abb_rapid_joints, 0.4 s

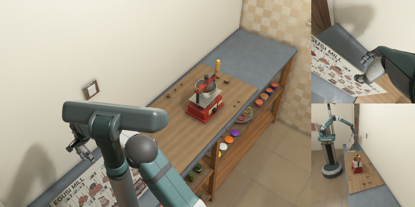R joints -88 38 77 52 0, 61 596 313, -1 -41 -91, 2 91 -41, 43, tips 15 18 124, 23 75 126, 7 76 125. Torso joints 739. Base. Camera -256 -175 1378, 49 51 -71, 66 -75 -8
MoveAbsJ [-88.5,38.3,76.7,52.2,-0.1], vmax, fine, tool0;
g_MoveTo 42.7;
Set_thumb [15.0,18.0,124.1];
Set_index [23.4,75.3,125.7];
Set_middle [6.5,76.0,125.4];
Set_torso [738.7];
Set_base [0.0,0.0,0.0];

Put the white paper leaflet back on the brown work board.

MoveAbsJ [-90.1,40.7,75.5,50.9,-0.2], vmax, fine, tool0;
g_MoveTo 42.9;
Set_thumb [15.2,17.4,124.1];
Set_middle [6.5,75.4,125.4];
Set_base [-0.1,0.0,0.0];
